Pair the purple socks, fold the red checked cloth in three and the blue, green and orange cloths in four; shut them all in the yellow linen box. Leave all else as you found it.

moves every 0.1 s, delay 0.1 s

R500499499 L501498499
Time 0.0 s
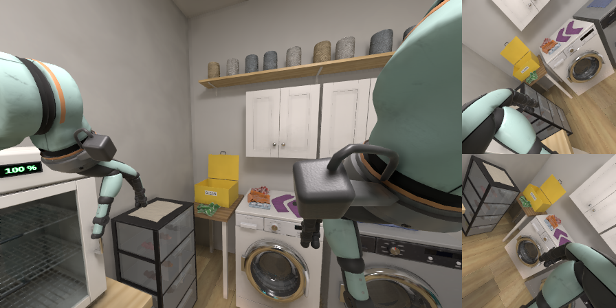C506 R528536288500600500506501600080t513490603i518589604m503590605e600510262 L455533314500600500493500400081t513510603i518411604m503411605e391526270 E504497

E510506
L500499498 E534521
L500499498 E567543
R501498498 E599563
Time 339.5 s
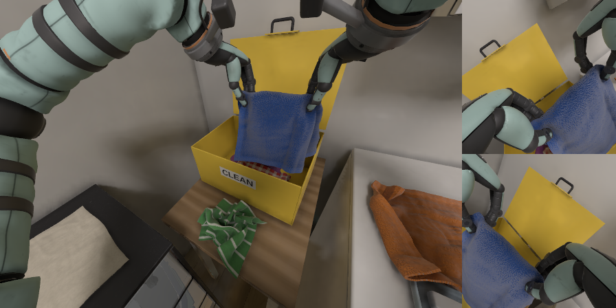C538 R536528317480598509529497596008t515532603i517552605m504553605e596508249 L507528330521597491447503415006t514468603i518449605m503449605e417513299 E520522

hold
hold
hold
hold
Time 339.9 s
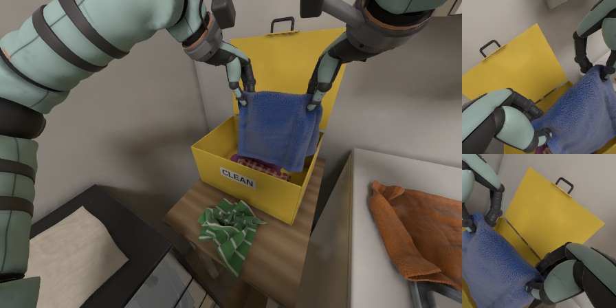C538 R536528317480598509529497596008t515532603i517552605m504553605e596508249 L507528330521597491447503415006t514468603i518449605m503449605e417513299 E520522

hold
hold
hold
hold
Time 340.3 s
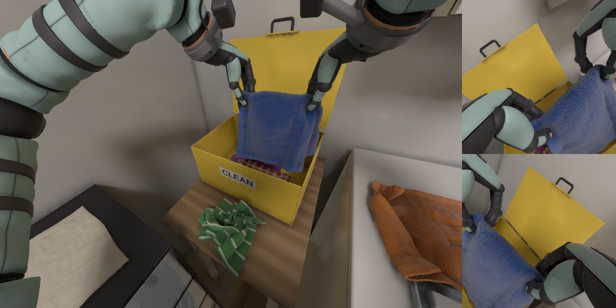C538 R536528317480598509529497596008t515532603i517552605m504553605e596508249 L507528330521597491447503415006t514468603i518449605m503449605e417513299 E520522

hold
hold
hold
hold
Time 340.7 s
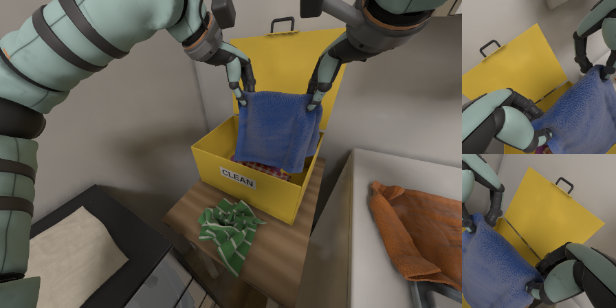C538 R536528317480598509529497596008t515532603i517552605m504553605e596508249 L507528330521597491447503415006t514468603i518449605m503449605e417513299 E520522

hold
hold
hold
hold
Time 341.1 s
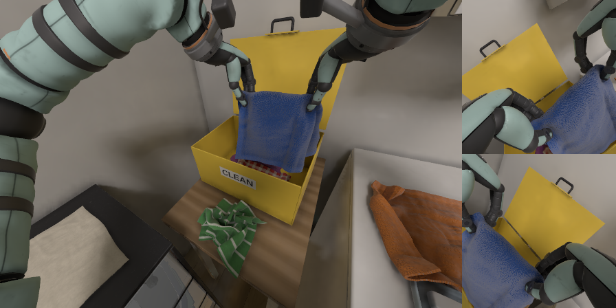C538 R536528317480598509529497596008t515532603i517552605m504553605e596508249 L507528330521597491447503415006t514468603i518449605m503449605e417513299 E520522

hold
hold
hold
hold
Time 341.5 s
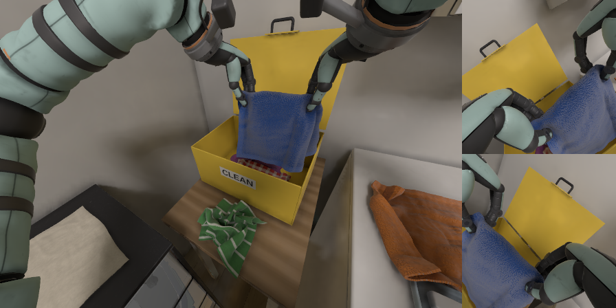C538 R536528317480598509529497596008t515532603i517552605m504553605e596508249 L507528330521597491447503415006t514468603i518449605m503449605e417513299 E520522

hold
hold
hold
hold
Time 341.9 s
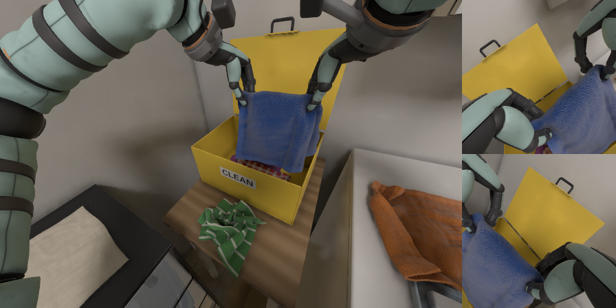C538 R536528317480598509529497596008t515532603i517552605m504553605e596508249 L507528330521597491447503415006t514468603i518449605m503449605e417513299 E520522

hold
hold
hold
hold
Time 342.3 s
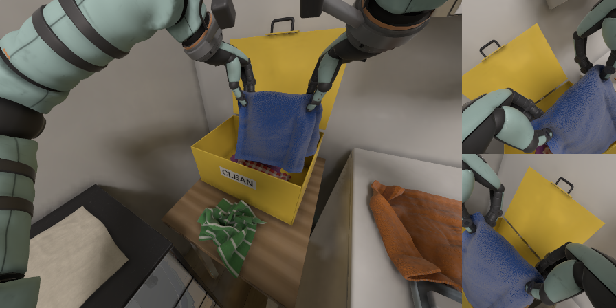C538 R536528317480598509529497596008t515532603i517552605m504553605e596508249 L507528330521597491447503415006t514468603i518449605m503449605e417513299 E520522

hold
hold
hold
hold
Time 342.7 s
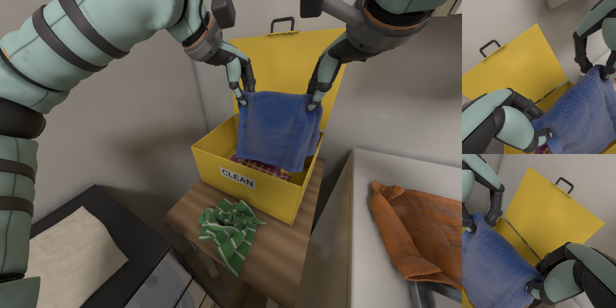C538 R536528317480598509529497596008t515532603i517552605m504553605e596508249 L507528330521597491447503415006t514468603i518449605m503449605e417513299 E520522

hold
hold
hold
hold
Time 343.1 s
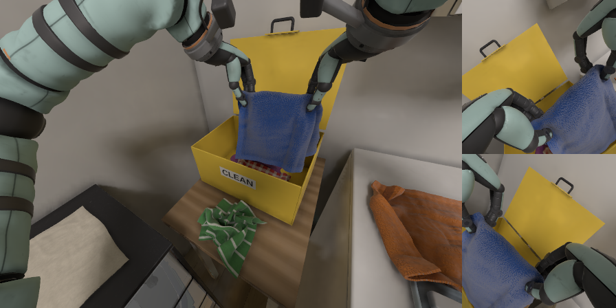C538 R536528317480598509529497596008t515532603i517552605m504553605e596508249 L507528330521597491447503415006t514468603i518449605m503449605e417513299 E520522

hold
hold
hold
hold
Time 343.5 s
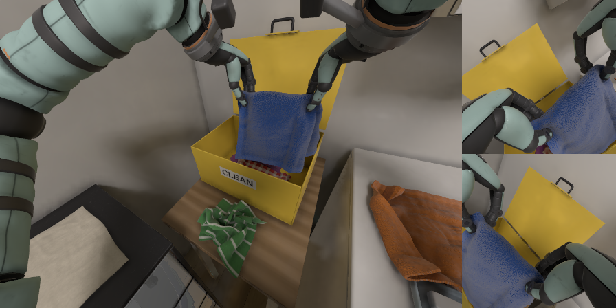C538 R536528317480598509529497596008t515532603i517552605m504553605e596508249 L507528330521597491447503415006t514468603i518449605m503449605e417513299 E520522

R492499506500502500500 L493499509500502500500
R484500514500505500500 L487500519500505501500
R480501517500506499500 L483500523501506501500
R481500517500505499500 L483501523501506500500
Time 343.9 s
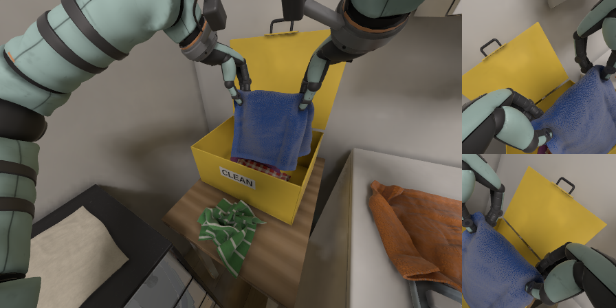C538 R532528320480598510533497595008t515532603i517552605m504553605e592507252 L504528334520598490444503417006t514468603i518449605m503449605e416515300 E520522

R482499516500505499500m500493497 L485500522501506500500
R483501514500505500500 L486500520500505501500
R487507510501504500500 L489506514500504501500
R492512507501503500500 L493512509
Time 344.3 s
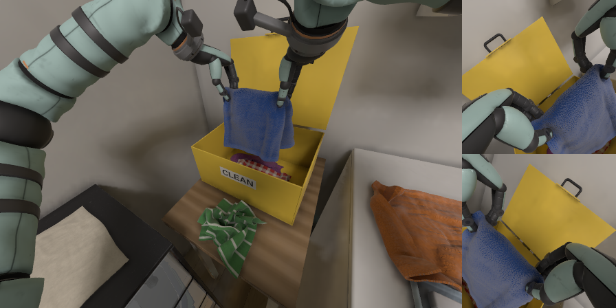C538 R524529328482598510540498592008t514532603i517552605m503553605e581506257 L498529344518598489437503423007t514468603i518449605m503449605e415518301 E520522

R494515505 L495514507501501500500
R494515504501501500500 L495515506501501500500
R494515505501502500500 L494516506500501500500
R494516504 L494516505500502500500
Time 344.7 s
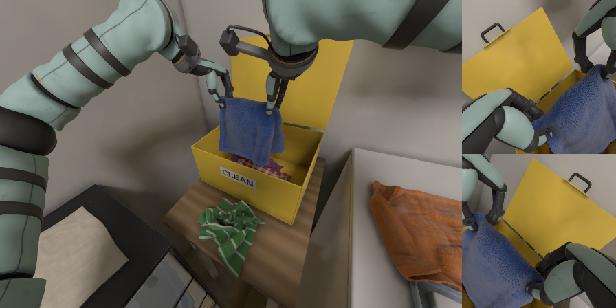C538 R521536331483598511543497590008t514532603i517552605m503553605e577508260 L495536348518598489435503424007t515468603i518449605m503449605e412522301 E520522

R496519501 L497518502
R499521498 L499521499
R501522497 L500522497
R501523497 L500522497
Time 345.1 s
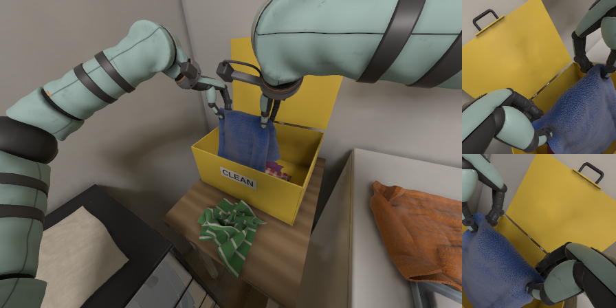C538 R519545333483598512544497590008t514532603i517552605m503553605e577512263 L493545350518598488433503426007t515468603i518449605m503449605e410527301 E520522

R500523497 L500523497
R499523497 L499523497
R500523497 L499522497
R500523497 L500522497
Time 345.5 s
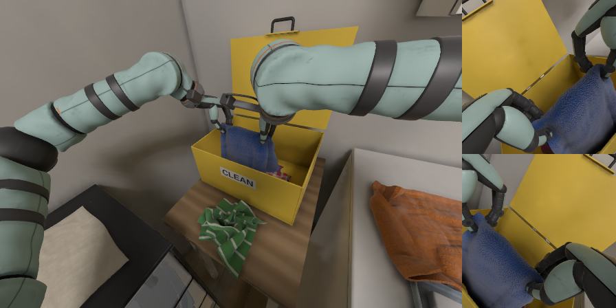C538 R518556332483598512544497590008t514532603i517552605m503553605e579517264 L492556349518598489433503425007t515468603i518450605m503449605e407531301 E520522

R500523497 L500523497
R500521497 L500521498
R500512497 L500512498
hold
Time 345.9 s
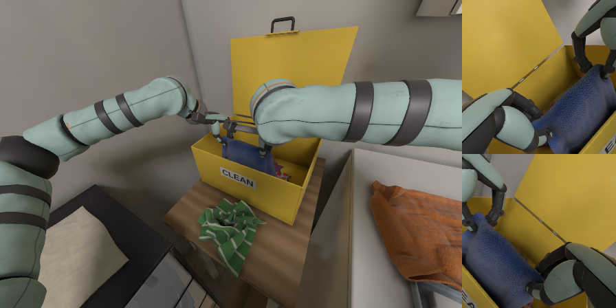C538 R518567332483598512544497590008t514532603i517552605m503553605e580522266 L492567349518598489433503425007t515468603i518450605m503449605e405535301 E520522

hold
R501498498
hold
hold
